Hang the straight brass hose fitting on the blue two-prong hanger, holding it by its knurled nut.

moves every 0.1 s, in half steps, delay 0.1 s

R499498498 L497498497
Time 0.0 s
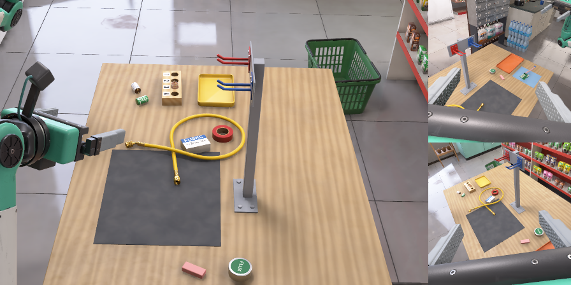C538 R459643438539544581590499457110e430701351 L429627588556531423418510444110e361695635

R499506506501504504500
R504518515502508509500
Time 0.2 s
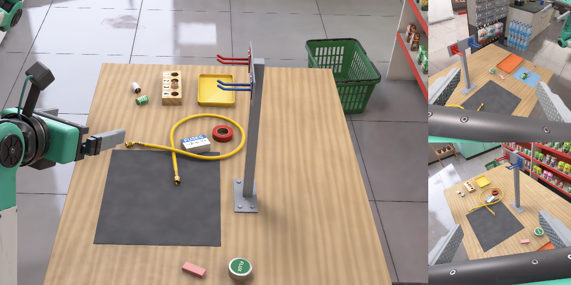C538 R459643438539544581590499457110e430700351 L429627588556531423418510444110e361695635

R509532526504516517500 L497498500
R513542538505522525500
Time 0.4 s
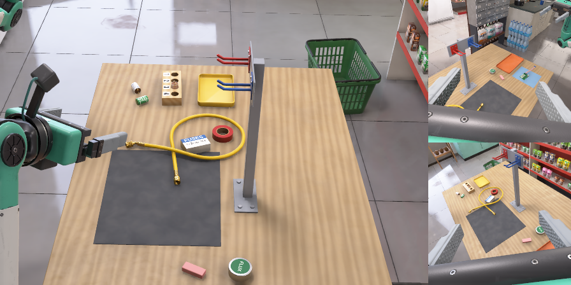C538 R460645440540545580588503453110e430701351 L429627588556531423418510444110e361695635

R515550547504524527500
R518552550503524529500
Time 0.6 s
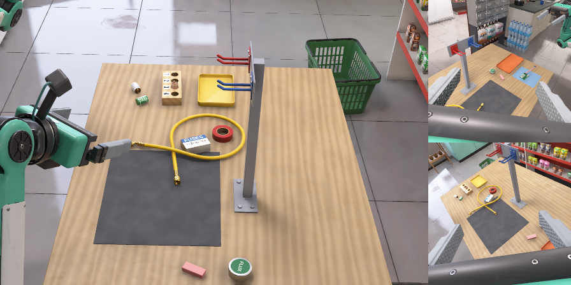C538 R462650445543548577583513446110e430701352 L429627588556531423418510444110e361695635

R518552550504526527500
R519552549506526529500e528516541
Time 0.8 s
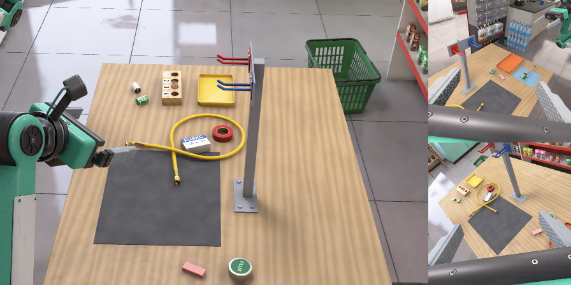C538 R464656450544552573576522439110e432702354 L429627588556531423418510444110e361695635

R519552549506526529500e529520548
R519554552504526530500e532520552
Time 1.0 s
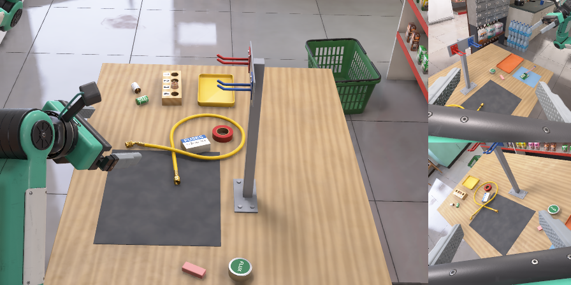C538 R467663457545556569565533431110e437704360 L429627588556531423418510444110e361695635

R519552552504526527500e527520553
R519554552504524527500e525524557
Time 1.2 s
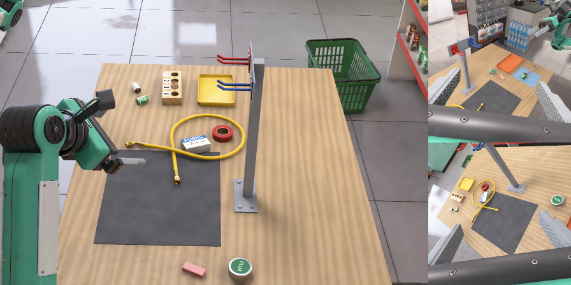C538 R468667461545559567557538427110e438705363 L429627589556531423418510444110e361695635

R520552550504524527500
R520554550504526527500
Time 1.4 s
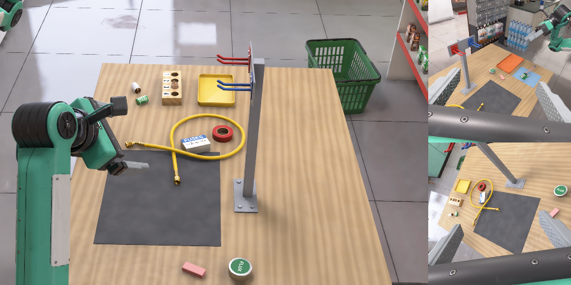C538 R471673467545562564547545424110e441707369 L429627589556531423418510444110e361695635

R519552552503526529500
R517554553504526530500
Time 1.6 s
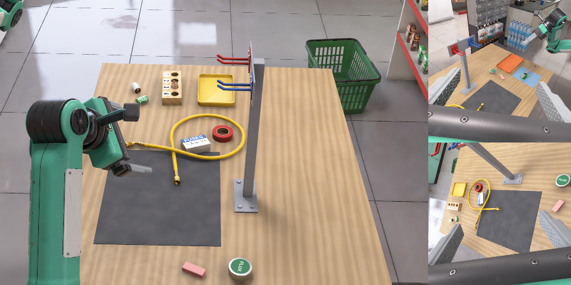C538 R473679472545566560534550420110e443710375 L429627589556531423418510444110e361695635

R519552552506526529500
R518554550504524527500
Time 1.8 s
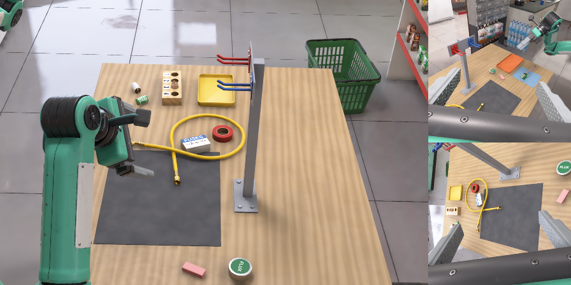C538 R476686480542571557518555418110e445714385 L429627589556531423418510444110e361695635

R518552550504524527500
R518552550504526527500
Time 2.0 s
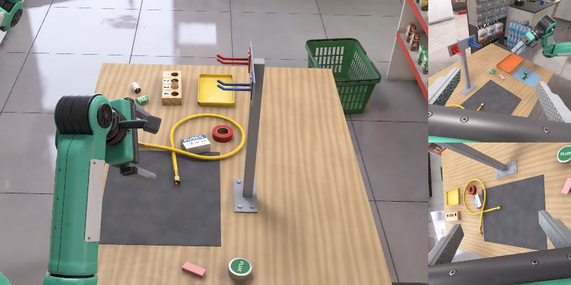C538 R478692485539574554505557418110e446717391 L429627589556531423418510444110e361695635

R516552551506526529500
R516552551506526529500
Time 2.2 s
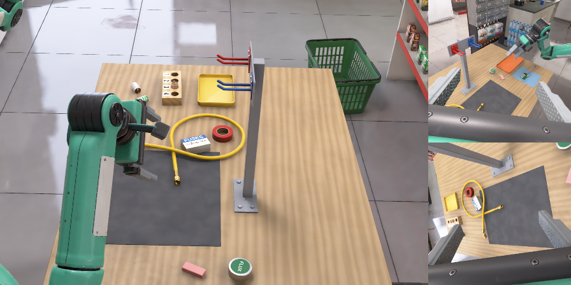C538 R479696489537577552494558419110e446718394 L429627589556531423418510444110e361695635

R516550551506526529500e501514548
R515552550504524527500e508500535
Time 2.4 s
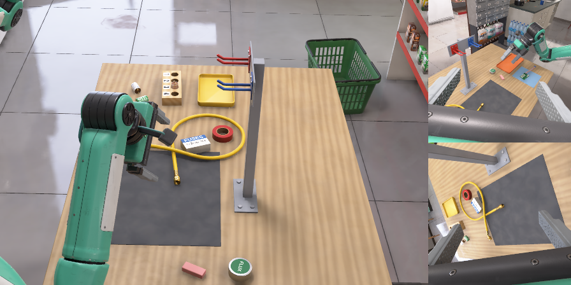C538 R481702495534580550481558421110e446720400 L429627589556531423418510444110e361695635

R515552547504524527500e503504539
R515550547504526527500e495514548
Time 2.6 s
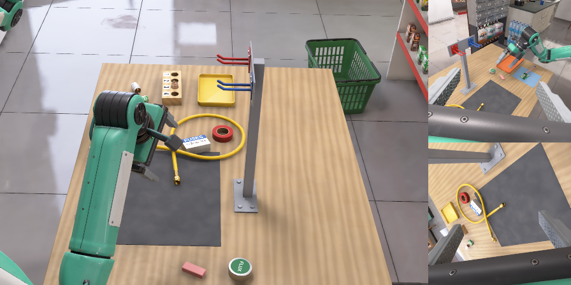C538 R483708501530582548468556424110e446721404 L429627589556531423418510444110e361695635

R512548547506526529500
R511548548506526529500
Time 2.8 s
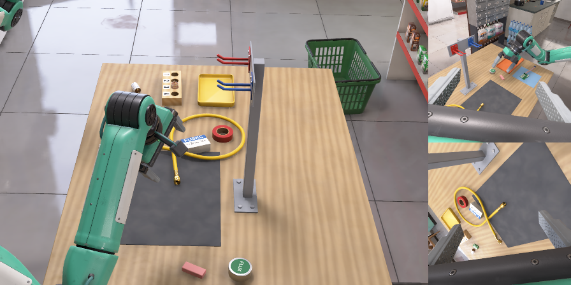C538 R485714507524585547452553430110e445723411 L429627589556531423418510444110e361695635

R511548545504526527500
R510546544504524527460
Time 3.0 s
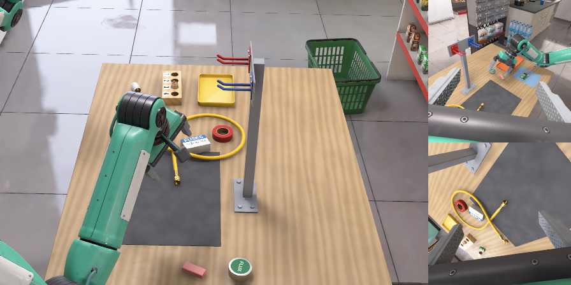C538 R486718511521586547443549434110e444724414 L429627589556531423418510444110e361695635

R508548542506524529460
R507546541504526527460
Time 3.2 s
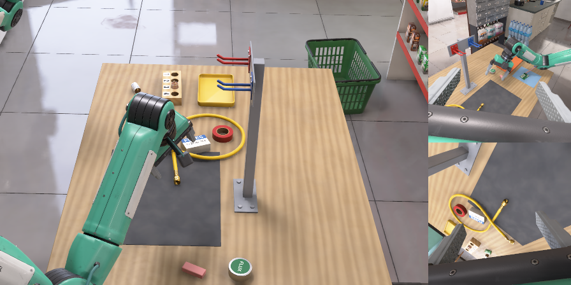C538 R487725517515587546430542442080e442726422 L429627589556531423418510444110e361695635

R506544542504526527470
R504542540504526527500
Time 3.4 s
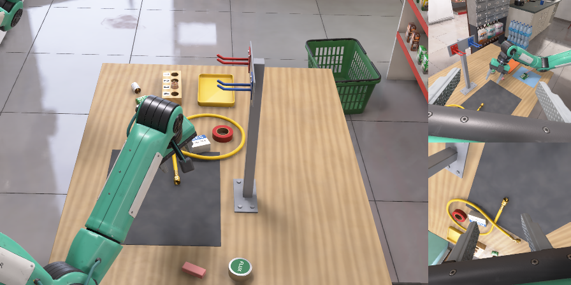C538 R488729520511588546423537448052e441727424 L429627589556531423418510444110e361695635

R502544537506526529500
R502544534506526529500
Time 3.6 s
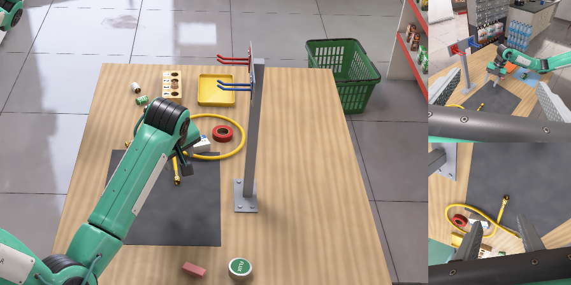C538 R488733525506588546415529456050e440728429 L429627589556531423418510444110e361695635

R501542533504526527500
R498538533506524526500
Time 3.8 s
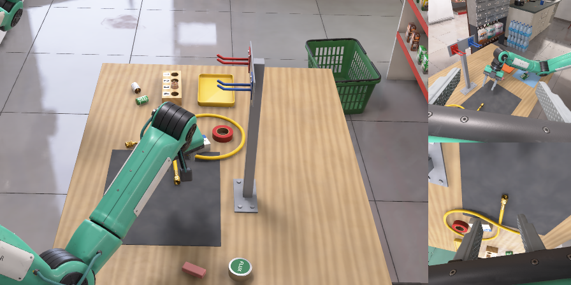C538 R489739529500588548408518467050e437730436 L429627589556531423418510444110e361695635

R496536527505522525500
R495532522503520523500
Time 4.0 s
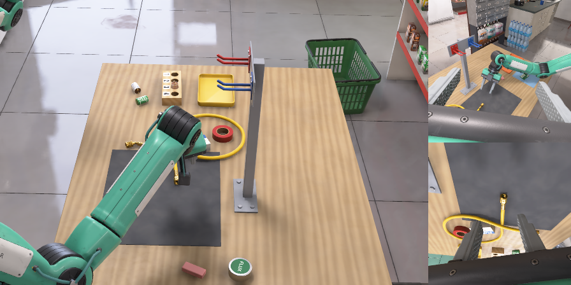C538 R489743532497587549405512473050e436730437 L429627589556531423418510444110e361695635

R495522517504516517500
R496516511503512513500
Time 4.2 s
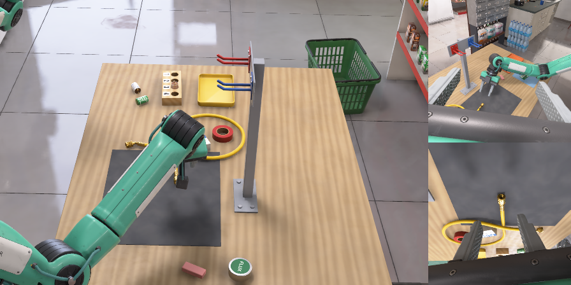C538 R488746534493586550402504480050e435731440 L429627589556531423418510444110e361695635

R498510504501508507500
hold
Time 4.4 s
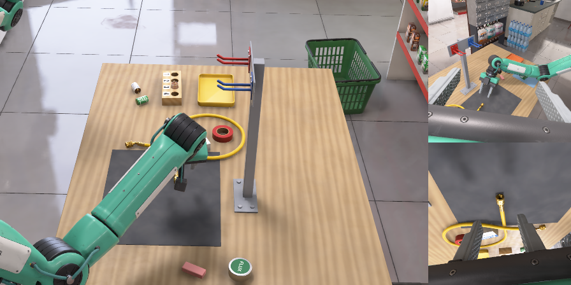C538 R488748535492585551401500483050e434731442 L429627589556531423418510444110e361695635

hold
hold
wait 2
